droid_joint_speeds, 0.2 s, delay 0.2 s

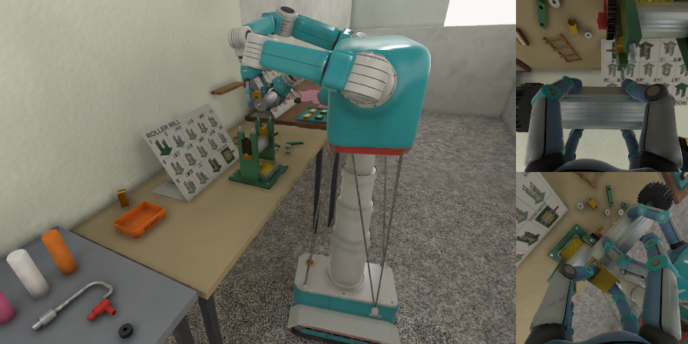R joints 111 29 -88 85 -63 100 86, 408 -71 350, -14 -29 -95, -97 21 8, 24, tips 0 -18 123, 75 0 122, 0 19 123, -76 0 122. L joints 107 3 -84 99 -127 88 -114, 390 -147 299, 72 -16 -68, -32 79 -52, 73, tips 0 44 123, 45 0 123, 0 -42 123, -43 0 123. Torso joints 489. Base. Camera 98 994 619, 26 -83 -49, -96 -26 -6

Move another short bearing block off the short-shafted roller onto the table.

[0.03, -0.05, 0.00, -0.32, -0.03, 0.10, -0.19, 0.93, 0.000, 0.000, 0.000, 0.000, 0.000, 0.000, 0.000, 0.000, 0.000, 0.000, 0.000, 0.000, 0.00, 0.00, 0.00, 0.00, 0.00, 0.00, 0.00, 0.54, 0.000, 0.000, 0.000, 0.000, 0.000, 0.000, 0.000, 0.000, 0.000, 0.000, 0.000, 0.000, 0.000, 0.000, 0.000, 0.00]
